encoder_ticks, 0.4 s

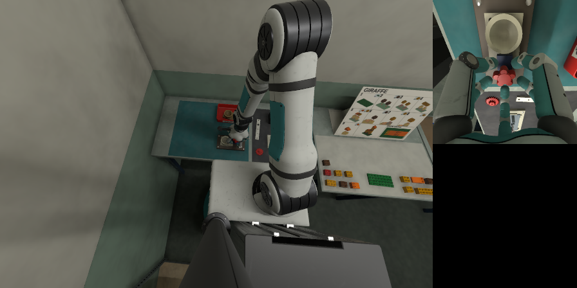R joints -18 37 136 -3 6 76, 374 100 843, 0 -1 -100, 57 -82 1, 46, tips 0 -31 146, 29 -10 146, 18 25 147, -18 25 146, -30 -10 147. Torso joints 768. Base. Camera -1 192 1689, 37 2 -93, 7 -100 0
1845,2472,3600,2014,2118,2916,46,0,-31,146,29,-10,146,18,25,147,-18,25,146,-30,-10,147,768,0,0,2048

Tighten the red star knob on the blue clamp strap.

1849,2471,3599,2054,2124,2332,47,0,-31,147,29,-10,146,18,25,146,-18,25,147,-30,-10,147,768,0,0,2048
